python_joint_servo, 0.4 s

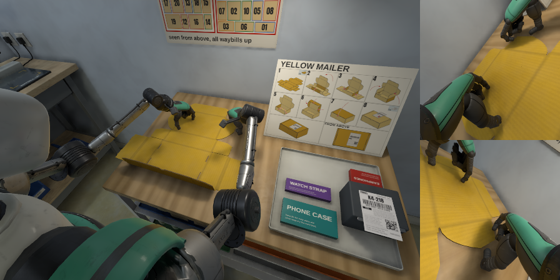R joints 58 14 -20 56 48 -60 -37, 716 -158 781, 15 6 -99, 76 63 15, 29, tips 15 16 107, 16 77 107, 6 43 74, -10 40 66, -21 39 59. L joints 58 11 -35 70 31 -69 3, 671 63 796, 1 0 -100, -90 43 0, 47, tips 14 -4 124, 15 -89 125, 6 -43 75, -10 -40 66, -22 -39 59. Torso joints 190. Base. Camera 102 -327 1392, 61 30 -73, 35 -93 -9
right.servo_j([1.020, 0.244, -0.347, 0.978, 0.838, -1.041, -0.650])
right.gripper.move(0.029)
right.move_thumb(0.015, 0.016, 0.107)
right.move_index(0.016, 0.077, 0.107)
right.move_middle(0.006, 0.043, 0.074)
right.move_ring(-0.010, 0.040, 0.066)
right.move_little(-0.021, 0.039, 0.059)
left.servo_j([1.020, 0.197, -0.611, 1.224, 0.544, -1.197, 0.056])
left.gripper.move(0.047)
left.move_thumb(0.014, -0.004, 0.124)
left.move_index(0.015, -0.089, 0.125)
left.move_middle(0.006, -0.043, 0.075)
left.move_ring(-0.010, -0.040, 0.066)
left.move_little(-0.022, -0.039, 0.059)
torso.move(0.190)
base.move(0.000, 0.000, 0.000)

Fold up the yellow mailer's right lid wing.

right.servo_j([1.034, 0.225, -0.356, 0.954, 0.827, -1.029, -0.643])
right.move_thumb(0.016, 0.016, 0.107)
left.servo_j([1.000, 0.198, -0.615, 1.201, 0.542, -1.161, 0.044])
left.move_thumb(0.013, -0.005, 0.124)
left.move_index(0.016, -0.093, 0.124)
torso.move(0.189)
